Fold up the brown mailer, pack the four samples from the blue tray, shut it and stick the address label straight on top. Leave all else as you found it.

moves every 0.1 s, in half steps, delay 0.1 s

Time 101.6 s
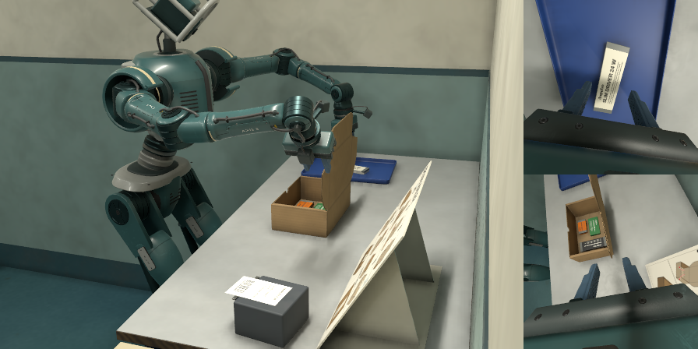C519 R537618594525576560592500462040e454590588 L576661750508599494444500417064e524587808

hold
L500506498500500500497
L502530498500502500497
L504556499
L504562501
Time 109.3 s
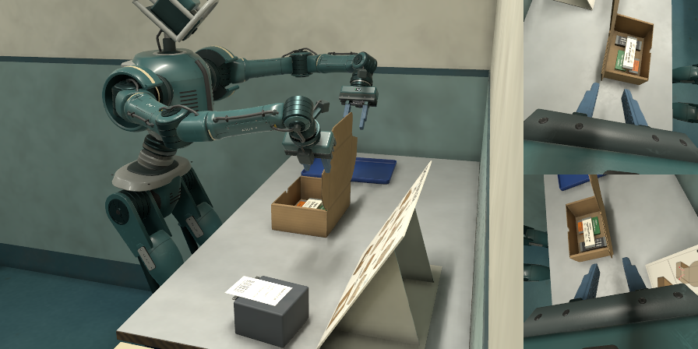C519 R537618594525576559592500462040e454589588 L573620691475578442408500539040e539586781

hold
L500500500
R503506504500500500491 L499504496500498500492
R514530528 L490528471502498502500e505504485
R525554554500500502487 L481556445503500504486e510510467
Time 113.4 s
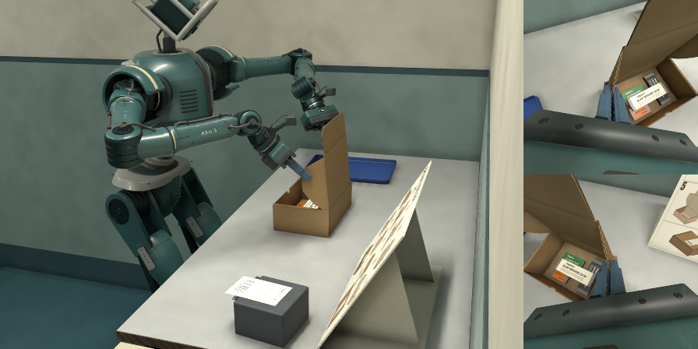C519 R532632615570571510520494402003e425598578 L557633679542570443416506446003e538586785

R495504515503530493500 L484506493493470497500
R495504515502530491500 L486506492493470497500
R495504515502530491500 L486508491493470497500e514512455
R497504517502530491500 L486508492493470495500e512512449
R497506515502528491500e529520511 L486508492491472496500
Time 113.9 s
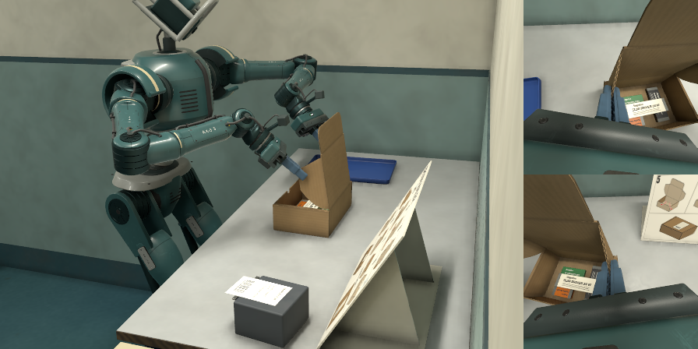C519 R531633620575565488489495401003e430603580 L553633677561565455437505422003e542590772

R497506515502528489500e531520512 L486508492491472496500
R497506515502528489500 L486508492491472496500
R495506515502526487500 L486510492491474494500
R494508511502520487500 L487512494490480492500
R494508511499516486500 L487512496492484491500
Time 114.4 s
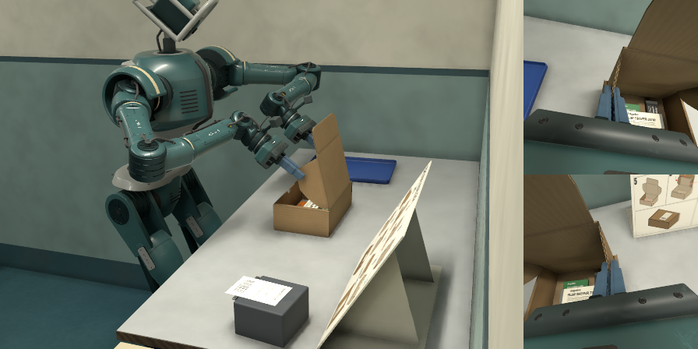C519 R530635623576558472466499406003e436608583 L550635675574558465457501410003e543595761

R494508511499516486500 L487514498492486489500
R492512510499512482500 L488516500491488487500
R489516508494506479500 L486520503491494483500
R485520507491500477500 L487524505492498479500
R485520507490498478500 L485526507491500477500e495522485
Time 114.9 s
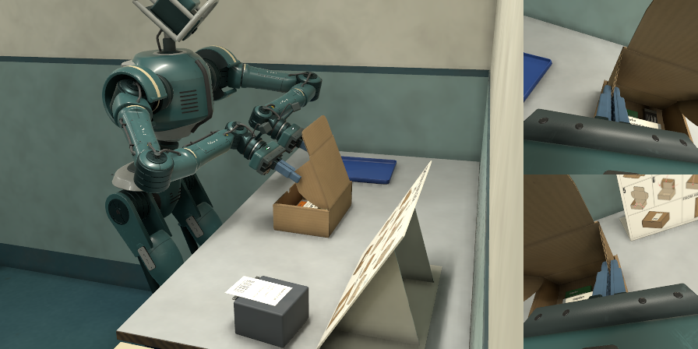C519 R527638626581543461455503411003e436618587 L546638675585543469468497405003e542603752

R485522505490498478500 L487526507491502477500
R487524505489500476500 L489528506491502475500
R489526504489498474500e481526508 L489530506493502475500
R489526504489498474500e485522507 L489532506493500473500
R491520504490498482500 L491524506494500481500e490532492
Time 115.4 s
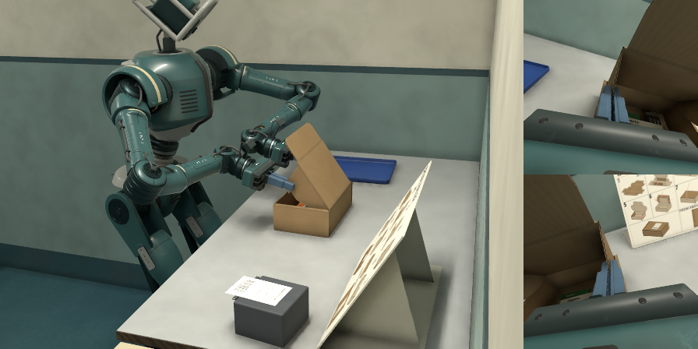C519 R524643627589521458457504410003e431624589 L543643676592521466466496406003e540608749

hold
L498506502500500500500
R500500502500500500500
hold
hold
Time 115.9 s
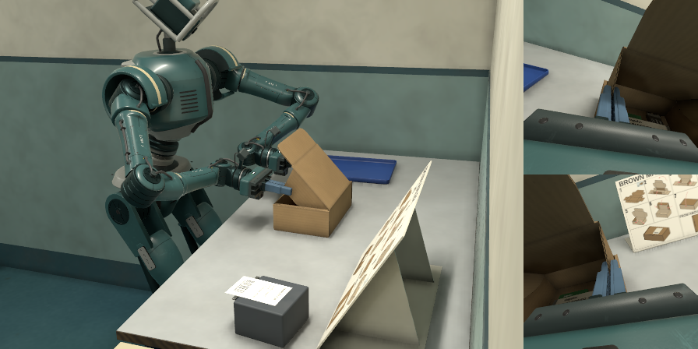C519 R523646627590511458458504409002e430626589 L542646677593511465465496406003e539612747

hold
R500500500500500500490 L500504502502500502520
hold
hold
hold
hold
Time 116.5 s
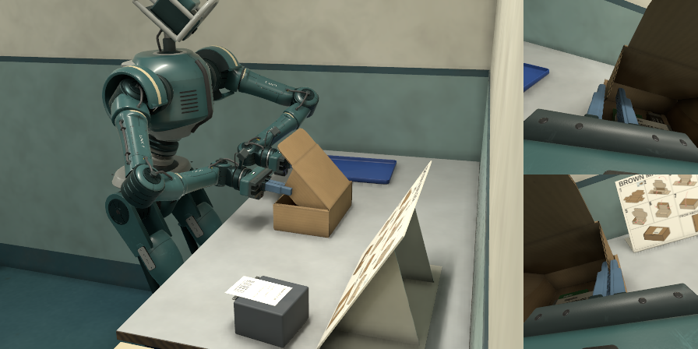C519 R523646627590511458458504409002e430626589 L542647677593511465465496406023e539612747

hold
L490510502e495516505
L473526507e482548512
L481526528507506503500e486544552
L515504558520516506500e500500614
L544474569537532513500e512430655
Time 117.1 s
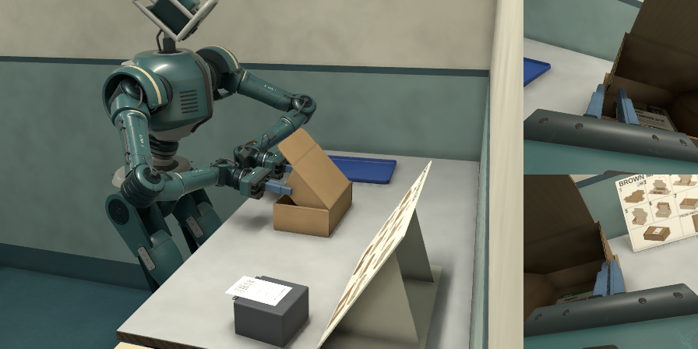C519 R523646627590511459458504409002e430626589 L539650679592513464464497407023e536619751

L554450557554546518500e511364663
L544440536560552523500e495340644
L533442522555548522500
L525448515551544521538
L522446506549542519500
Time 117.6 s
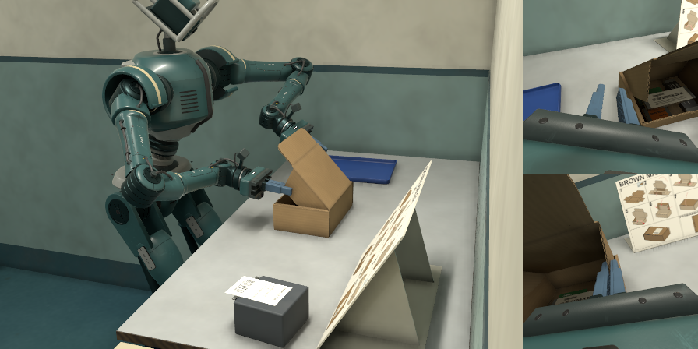C519 R523646627590511458458503409002e430626589 L550640692571546447432526432023e537590788

L514448497544538518500
L508446490544538518500
L508446488544538518500
L505442485549540519500e508446458
L502440481551542521500e519466439
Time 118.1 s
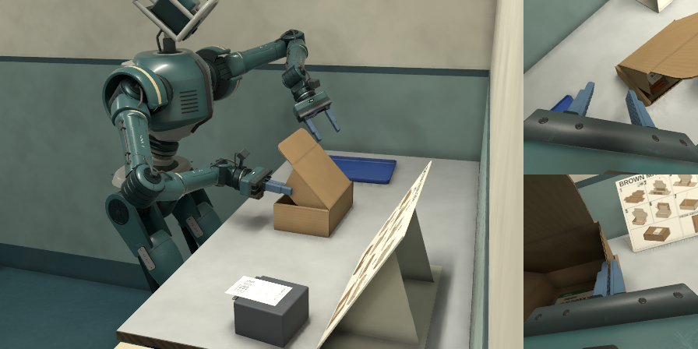C519 R523646627590511458458503409002e430626589 L554624691540579454409534478061e533565789

R500500500 L494442469553546522500
L488446451553546520500
L478458431547540519500
L469476416538532515500
L464492409529524511500
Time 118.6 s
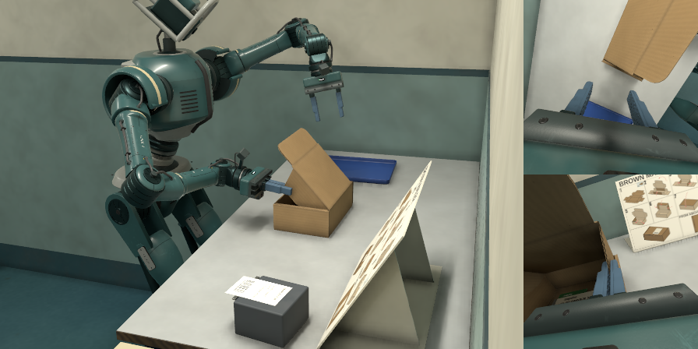C519 R523646627590511458458503409002e430626589 L553611681514597481404518522061e537557766

L459500406522520508500e489490368
L455510405513512506500e481496381
L452518410506506501500e479504400
L450524410e476512409
L448524410e473516412
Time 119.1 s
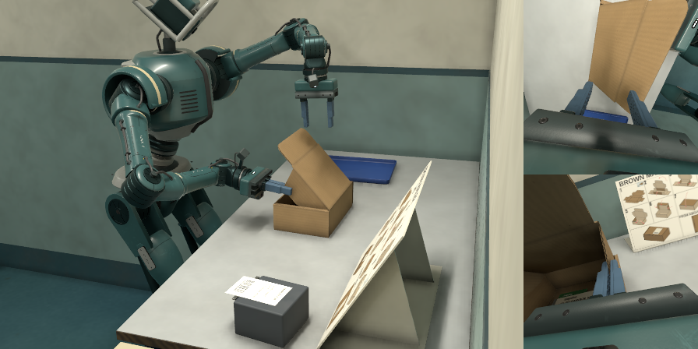C519 R523646627590512458458503409002e430626589 L541612657506600498408506539061e534555734

L450526432498498500500e477514435
L456530472
L466536505
L468544514
L476552511
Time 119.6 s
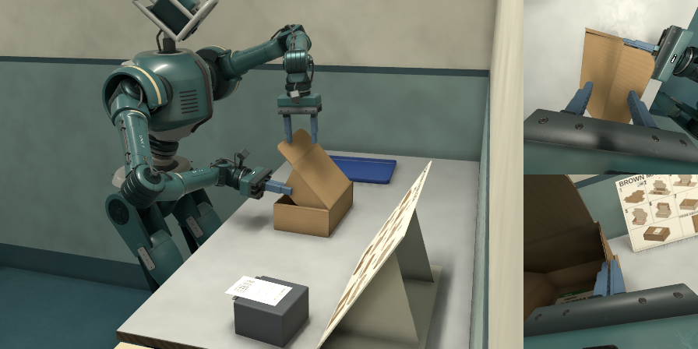C519 R523646627590511458458503409002e430626589 L529619645506600497408507538060e530558721

L485560507
L498560502e507524495
L512558498e504522491
L521550494
L527544491
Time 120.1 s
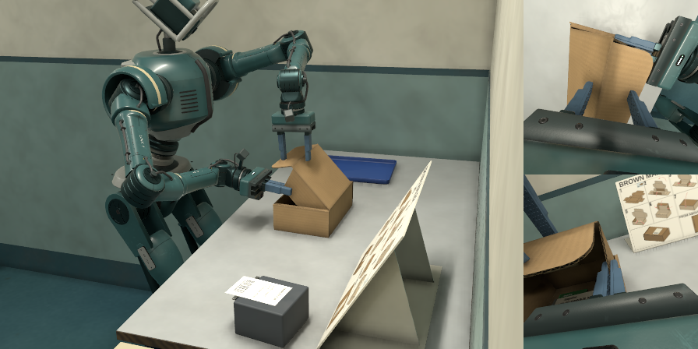C519 R523646627590511458458503409002e430626590 L526632646506600497408506538061e531563721

L515520495
L493488505
R498498502502500500516 L482472510500500500497
R498498500 L485478509
hold
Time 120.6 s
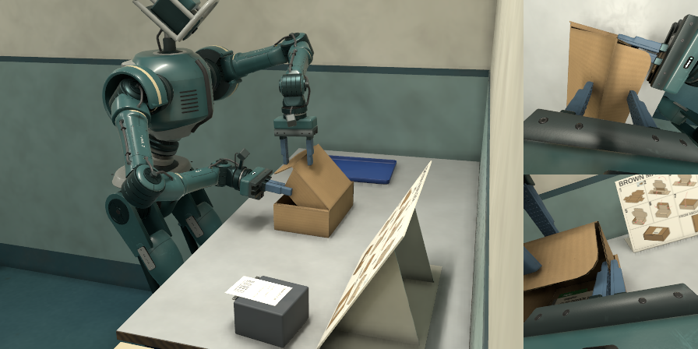C519 R523646627590511458457503410007e430626590 L527633646506600497408507538058e532564721

hold
R491510504
R474528513
R469532508500486512490 L502502500500500498503
R476516492501464528500
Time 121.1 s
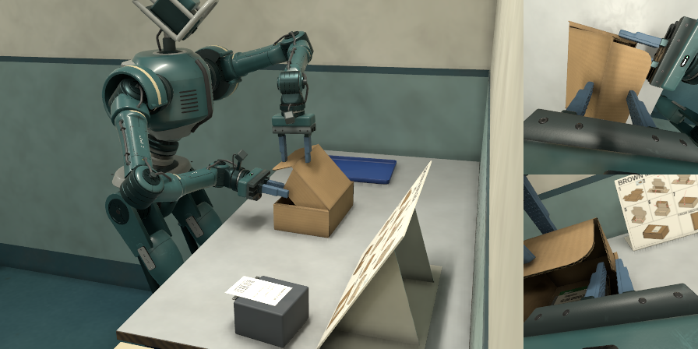C519 R520648629590512458458504410018e429627590 L526632646506600497408506538058e532563721

R483502475501446538500
R482500473503440544500
R489502484502444540500e440392465
R502504500503454534500
R509514506502468522500
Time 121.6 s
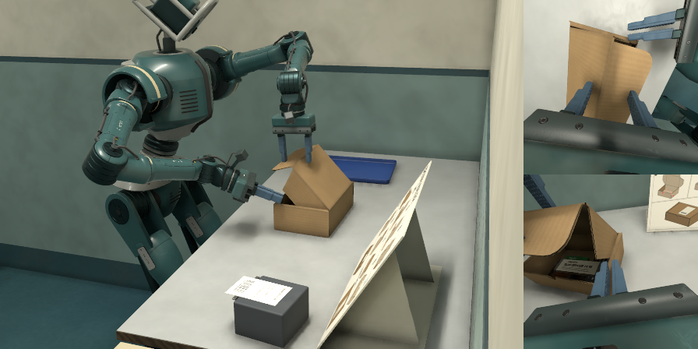C519 R516651625591541498498498400006e411604579 L526632646507600497408507538061e532563721

R507528505
R502530500501496504500
R500518500
hold
hold
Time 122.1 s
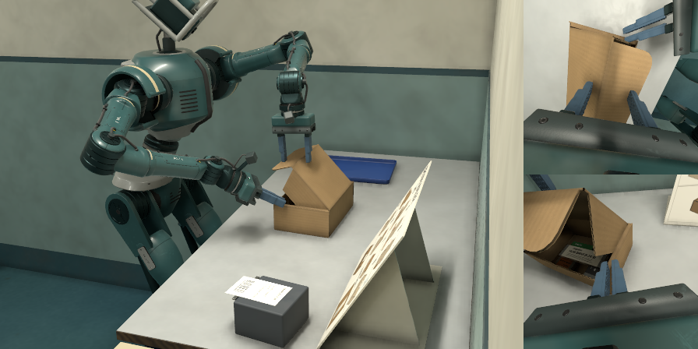C519 R517654625586549511513500401006e412600578 L526632646507600497408507538061e532563721

L512516498500502498500
L521532494497504493500
L525542493496502489500
L523544493495500485500e499506494
L516544497492500479500e495494493
